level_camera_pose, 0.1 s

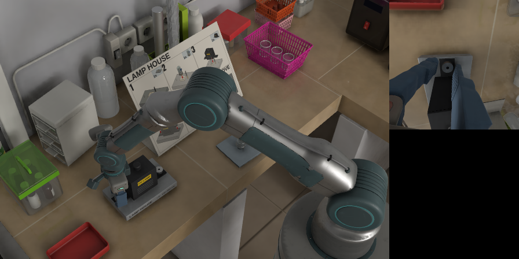R -241 1267 870, -7 99 14, -41 -16 90, 35. Camera 1328, 0 75 66, 100 0 0
R440817468493599514459484590035

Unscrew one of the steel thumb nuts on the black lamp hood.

R440820467493599514459484590035
